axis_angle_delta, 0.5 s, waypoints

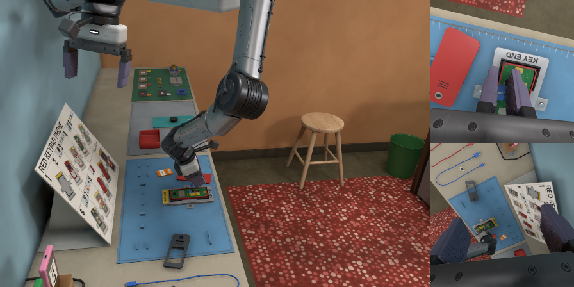R 527 168 517, 20 -3 -98, 52 -84 13, 94. L 147 118 49, -36 21 -91, 66 75 -9, 15. Base. Camera 981 804 771, -71 -53 -48, -61 80 2

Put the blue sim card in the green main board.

right position: 0.0 0.0 0.0
left position: 0.7 1.3 -0.6; rotation: 0.35 0.76 -0.55 4.6; gripper: 1.3
base: 0.0 0.0 0.0
